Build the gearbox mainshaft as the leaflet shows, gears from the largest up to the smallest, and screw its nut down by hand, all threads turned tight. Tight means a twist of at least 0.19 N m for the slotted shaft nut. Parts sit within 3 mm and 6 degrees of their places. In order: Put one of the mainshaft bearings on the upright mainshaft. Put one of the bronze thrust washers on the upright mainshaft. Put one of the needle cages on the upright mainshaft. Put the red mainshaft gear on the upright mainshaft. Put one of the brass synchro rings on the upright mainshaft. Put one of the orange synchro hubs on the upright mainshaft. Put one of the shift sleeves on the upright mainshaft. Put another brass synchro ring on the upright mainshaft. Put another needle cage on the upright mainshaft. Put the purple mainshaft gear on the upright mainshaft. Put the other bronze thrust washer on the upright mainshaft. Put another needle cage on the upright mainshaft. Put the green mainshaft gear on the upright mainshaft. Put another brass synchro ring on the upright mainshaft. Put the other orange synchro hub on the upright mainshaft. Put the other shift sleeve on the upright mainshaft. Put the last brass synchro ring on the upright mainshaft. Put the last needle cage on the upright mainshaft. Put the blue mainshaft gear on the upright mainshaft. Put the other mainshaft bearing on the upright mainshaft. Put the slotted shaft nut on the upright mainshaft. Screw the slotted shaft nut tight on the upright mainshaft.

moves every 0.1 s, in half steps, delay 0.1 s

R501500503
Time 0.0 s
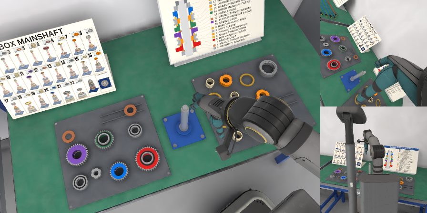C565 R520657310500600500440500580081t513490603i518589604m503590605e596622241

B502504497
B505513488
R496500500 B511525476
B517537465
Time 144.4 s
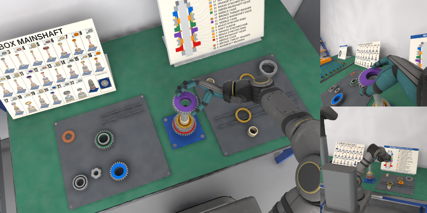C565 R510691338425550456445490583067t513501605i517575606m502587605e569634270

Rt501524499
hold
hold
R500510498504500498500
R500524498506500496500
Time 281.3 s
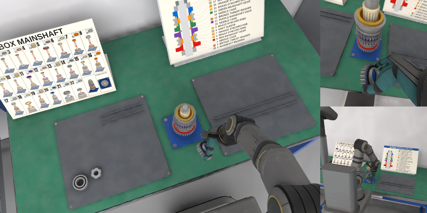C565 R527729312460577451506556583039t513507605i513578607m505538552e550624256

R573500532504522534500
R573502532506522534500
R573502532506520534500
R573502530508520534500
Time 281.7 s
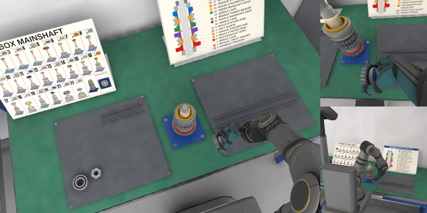C565 R540729318438568460505555584039t512507605i513578606m505538552e562627260

R571502530508518532500
R571502530511518531500
R571502530511516529500
R571502530513516529500t503522498
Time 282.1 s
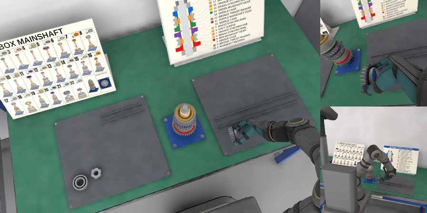C565 R552729324422555471504551586039t512507605i513578606m505538552e575633262

R569502529513514527500
R567502531515512527500
R567502531515510523500
R567504531515508521500
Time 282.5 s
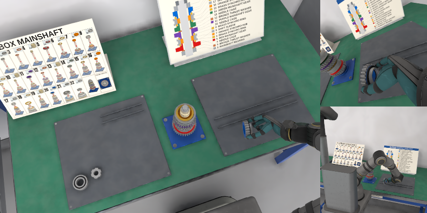C565 R565729330411543482503544590039t512506605i513578607m505538552e586642263

R561512527515506513500
R551520525514504507500
R535528518510502502500
R521532511
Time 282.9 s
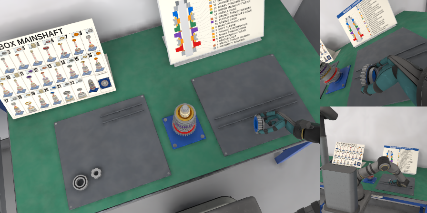C565 R575731334408537488503537593039t512506605i513578606m505538552e595651264

R510530504
R504524502
hold
R498504502
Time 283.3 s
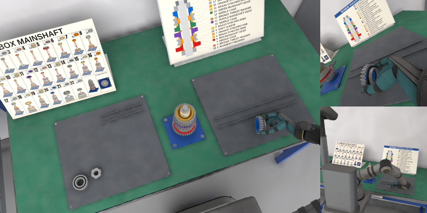C565 R577737336408537489503535594039t512506605i513578606m505538552e597657266

hold
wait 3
R500502500
R500506500
R500508500
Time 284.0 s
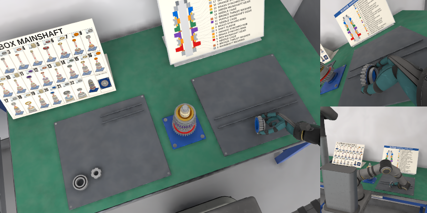C565 R577737336408537489503535594039t512506605i513578606m505538552e598658266

R500508500
R500506500
R500504500
R498504502
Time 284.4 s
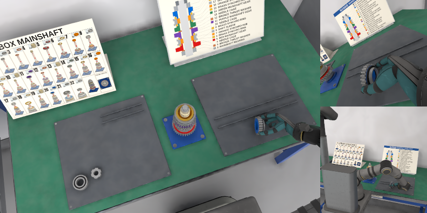C565 R577739336408537489503535594039t512506605i513578606m505538552e598659266

R498504502t504522497i501477500
R498506500
R500498500
hold
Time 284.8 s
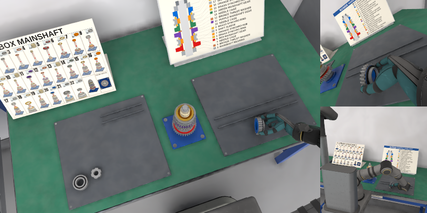C565 R577740336408537490503534594039t515506605i513578607m505538552e598659267

Rt499522497
hold
hold
hold
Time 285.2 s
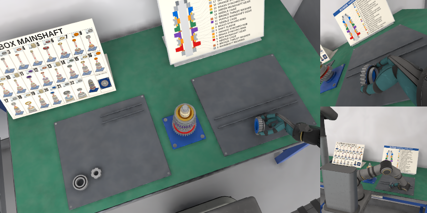C565 R577740336408537489503535594039t514506605i512578606m505538552e598659267

Rt501513500i501488501
Rt500501500i500499500
Rt500499500i500501500
Rt501499500i500501500
Rt501498500i500501500
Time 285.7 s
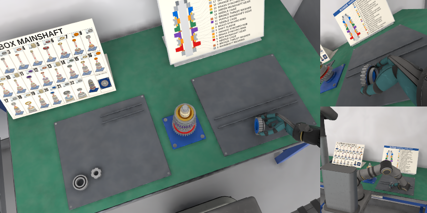C565 R577740336408537489503535594042t513504605i512580606m505538552e598659267

R498500500t500498500i500502500
Rt500490500i501506499m500499503
Ri501507498m500500505
Rm500500505
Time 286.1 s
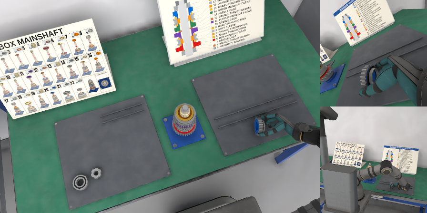C565 R577740336408537489503535594050t513498605i512584605m505537554e598659267

Rt499497499i500503499m500500505
Ri500501500m500500504
Rm500499504
hold
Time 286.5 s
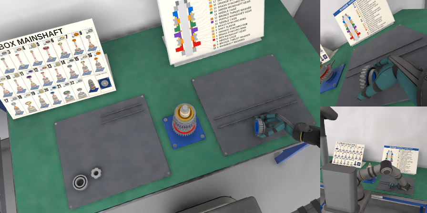C565 R577740336408537489503535594056t513493604i513586605m505537560e598659266

hold
R500496502t500497499i500502499m500500501
R500492502500498498500
R498486502500496490500
R498482502501492480500t500499500
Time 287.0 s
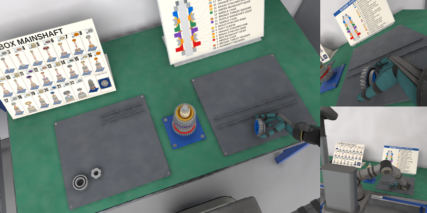C565 R577739336408538489503535594059t513491603i513587604m505537562e598659267

R496480502499490474500
R496478502499490472500
R496478502499490470500
R496478502500488468500
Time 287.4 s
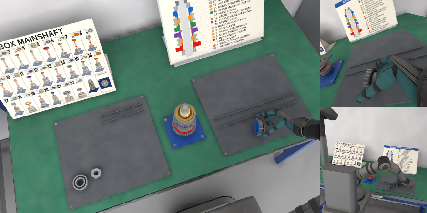C565 R577736336416551484503534594060t512490603i513588604m505537562e594652267

R496480502498486466500
R494484502498486464500
R494488502500486464500
R492492504500486464500
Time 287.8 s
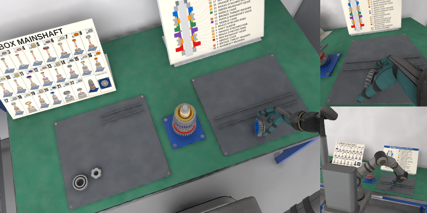C565 R577733336431568477503534594060t513490603i513588604m505537562e586644267

R492494504500486462500
R492496502498486460500
R492496502498486460500
R490496502498486458500
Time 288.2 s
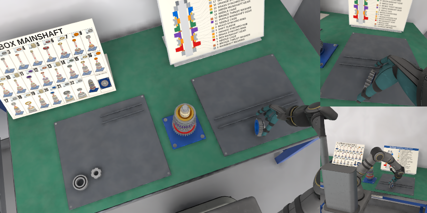C565 R576733336451582471503534594060t513490603i513588604m505537562e578638268

R490496502500484458500
R488498501500484458500
R490498502498484458500
R490498502498484458500
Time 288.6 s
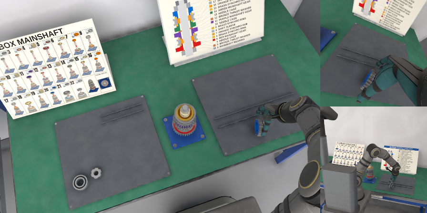C565 R575733336477592468502534594060t513490603i513588604m505537562e569633268

R490498500498484458500
R488500499498484458500
R488500499500486458500
R490500500500486458500
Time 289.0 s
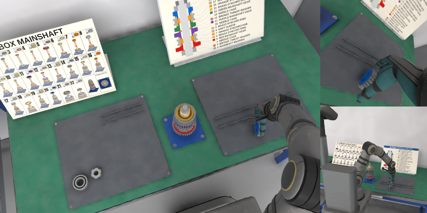C565 R574733336505594465502534594060t513490603i513588604m505537562e560630268

R490502500500486460500
R490504502498484460500
R490506502498484460500
R490506502498486460500
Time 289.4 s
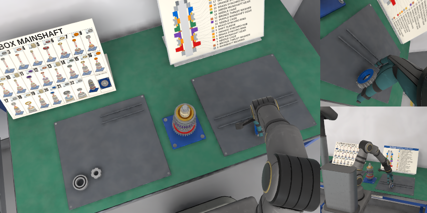C565 R574733336528590467502534594060t513490603i513588604m505537562e551629269

R492506500500486462500
R492506500500488464500
R492508500500488464500
R494508500500488466500
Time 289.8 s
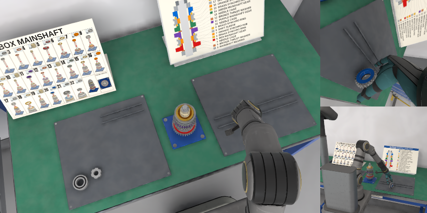C565 R573734336551580470502534594060t513490603i513588604m505537562e542630271

R494508500500488468500
R494506500499488470500
R494508500499490470500
R496506500499490474500
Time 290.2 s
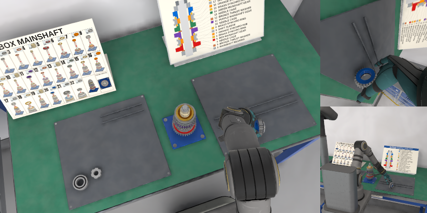C565 R572735336570566474502534594060t513490603i513588604m505537562e534632274

R498504500501494482500
R500500500500496492500
hold
R500500500
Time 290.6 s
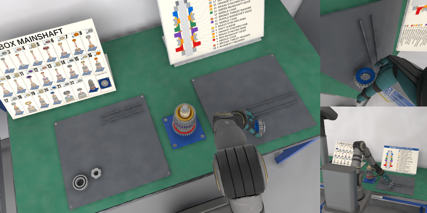C565 R572735336578559477502533594060t513490603i513588604m505537562e530634275

hold
Rt500502501i500497501
R506506500t500503501
R510512500t500503501e506506510
R516518501
R516520501
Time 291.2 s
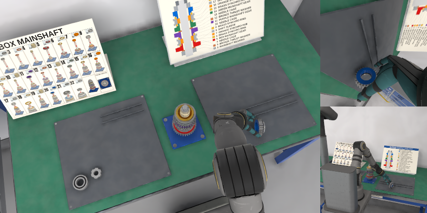C565 R572736335578559477502534594056t513492604i513585605m505537562e530635276

R514516499
R510512500
hold
hold
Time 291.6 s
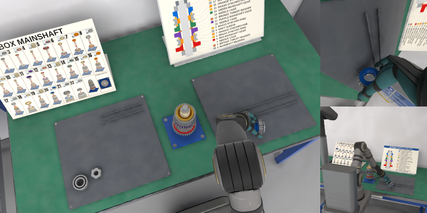C565 R575739335578559477502534594055t513493604i513585605m505537562e530637278

R502500500
Rt500503500i500496500
Rt500505500i500494500
Ri500494500
Rt500504500i500494500
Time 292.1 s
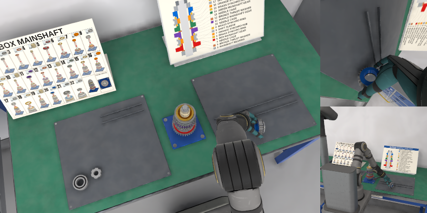C565 R575740335578559477502534594050t513496605i513581605m505537562e530637279

Rt500504500i500494500
Rt500505500i500494500
Ri500499500
Rt500505501i500494501
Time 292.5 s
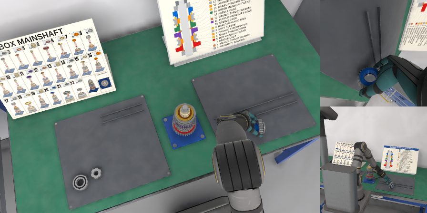C565 R575740335578559477502534594043t513500605i513575605m505537562e530637279

Rt500514501i501484500m500500498
Rt501523499i502474497m500500497
Rt501525498i502473496
Rt501525498m500500497
Rm500500497
hold
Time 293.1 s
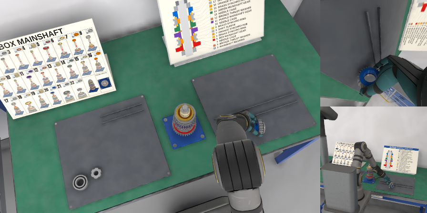C565 R575740335578559477502534594040t513502605i512573605m505537559e530637279

Rm500500497
hold
R500496500
R498484500m500500498
R494468502
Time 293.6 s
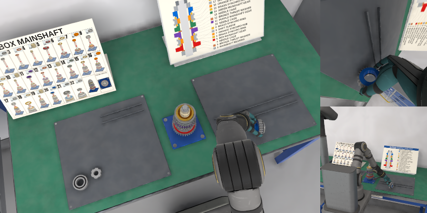C565 R575740335578559477502534594040t513502605i512573605m505537555e530637278

R486450501500500504500
R476438501500502510500m500501499
R466430502499502522500
R456428504500500532500
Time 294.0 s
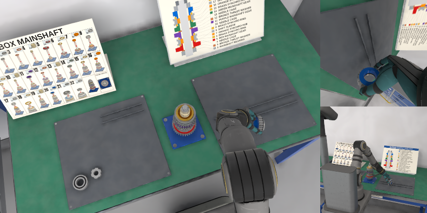C565 R572731335575562477501534594040t514502605i512573605m505537553e533632273

R450430504500500538500
R448434503502500542500
R450438506502500544500
R454442506502500544500
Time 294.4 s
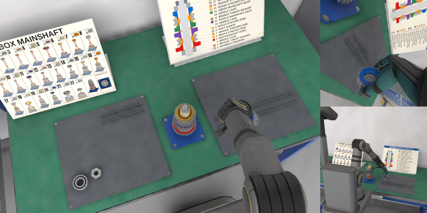C565 R563719336559578477493532594041t514502605i512573605m505538553e540626261

R456446504500500544500
R458448504500500544500t499525498
R460450504502500544500
R462450504502500544500
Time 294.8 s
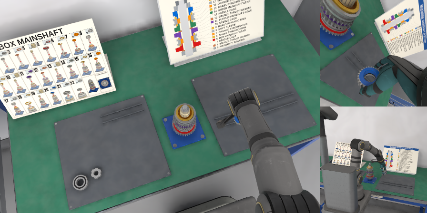C565 R554710336536591478485529594041t513502605i512573605m505538553e544623254

R462450504502500544500
R462450504500500544500
R462450506502500544500
R460452506502500544500
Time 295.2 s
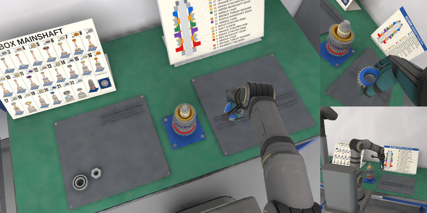C565 R546702337510597479478523595041t512502605i512573605m505538553e546623250

R458454504502500544500
R458456504500500544500
R454460506500500544500
R448468505502500544500
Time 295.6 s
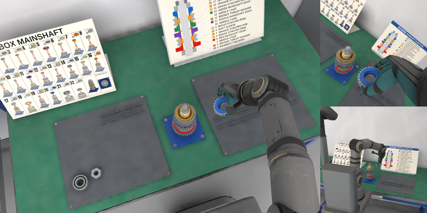C565 R537694337483597480472515595041t512502605i512573605m505538553e546623248

R440478505502500544500
R434486505502500544500
R426498504500500544500
R420508506500500542500
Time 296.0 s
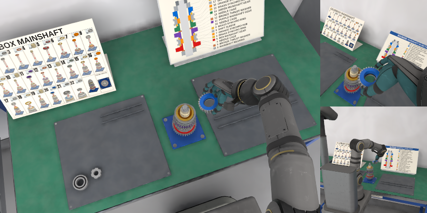C565 R525690338458589481469506595041t511502605i512573605m505538553e546623249

R422512504500500534500
R432512505501500524500t503525498
R458506502
R480502501
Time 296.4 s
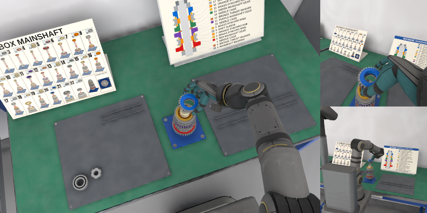C565 R511692339441579481468499595041t511502605i512573605m505538553e545623253

hold
hold
hold
R502516502
R502534502
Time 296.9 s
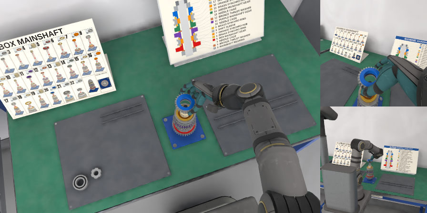C565 R509692339441578481468499595041t511502605i512573605m505538553e545623253

R502548502
R502548500t504525499
R502542500
R502534500
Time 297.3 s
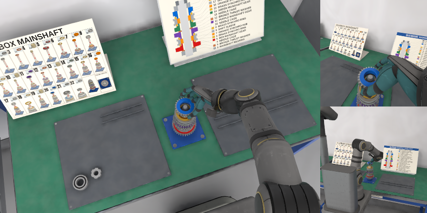C565 R509700339441578481468499595041t512502605i512573605m505538553e545624257

R500530500
R500528500
R500520500
hold
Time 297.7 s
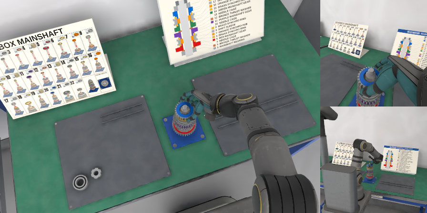C565 R509706339441578481468499595041t513502605i512573605m505538553e544625261

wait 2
Rt501519499i502481498
Rt500507500i500494500
Rt500499500i500501500
Rt500499500i500501500
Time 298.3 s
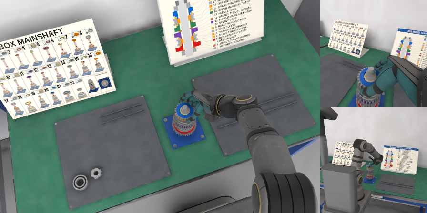C565 R509707339441578481468499595042t512501605i512573605m505538553e544626261

Rt501498500i501502500
Rt501498500i500502500
Rt501495500i500506500m500500501
Rt500496500i500507500m500499505
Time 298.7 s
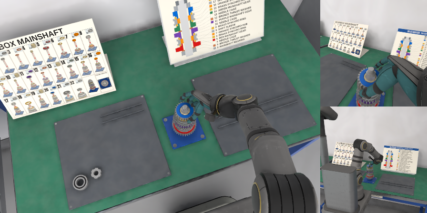C565 R509707339441578481468499595046t513498604i512576605m505538553e544626261

Rt500498500m500500505
Rt500501500i501502500m500500505
Rt500502500m500500505
hold
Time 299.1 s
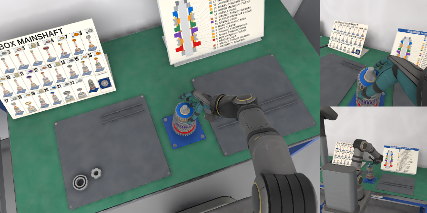C565 R509707339441578481468499595052t513496605i512583605m505537559e544626261

hold
hold
R504478502m500500501
R504454500t500503500i500497500
R488436491500498500500t500505500i500495500
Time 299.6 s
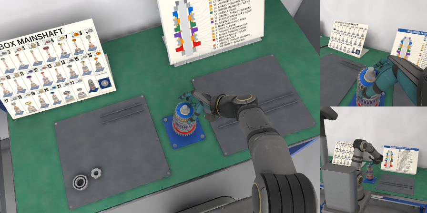C565 R510706339441578481468499595050t513497605i513582605m505537562e544625261

R463438478500494500500t500501500i500499500
R432470467500488500500t500508501i500492501m500500499
R410508458500484500500t500502500i500498500m500499500
R400536453500482498500t500508500i500492500m500500499
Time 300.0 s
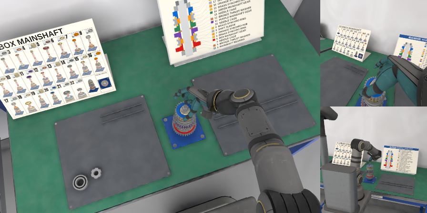C565 R504696336442578479465499594045t513500605i513578606m505537562e544623254

R398544453500482498500t501515499i501485499m500500497
R398546451500482498500t500498500i500502500m500500501
R396546451500480498500m500500501
R396548451502480498500
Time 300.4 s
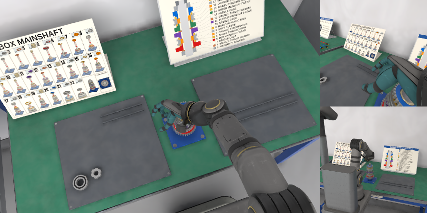C565 R486703327445579473455499589027t513512605i513566606m505537560e541624255

R396546451502478500500
R398546451502478500500
R398546451500478498500
R398546453500480498500
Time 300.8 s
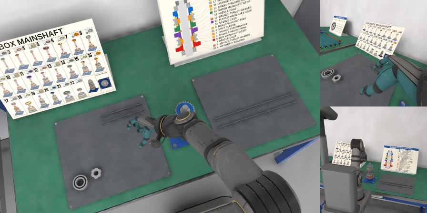C565 R467712318450580467443499582041t513502605i513576606m505537562e536626261

R398546453500480498500
R398546451502482500500
R398546451502482500500
R398546451502484500500
